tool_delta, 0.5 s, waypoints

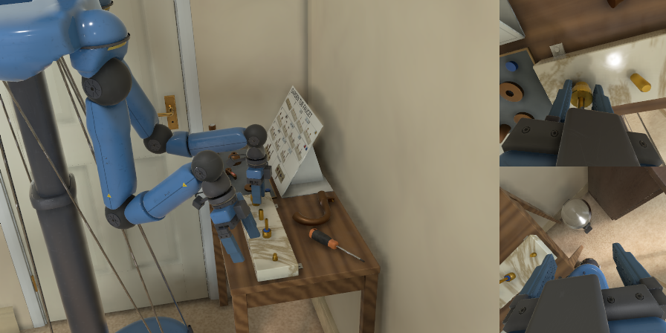R -53 790 1085, 35 93 -14, -38 0 -93, 94. L -22 938 1558, 0 100 0, -26 0 -97, 35. Base. Camera 1009, -3 47 88, 100 6 0

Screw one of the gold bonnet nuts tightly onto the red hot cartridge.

R500499500 L497511500500500634492 B501500500
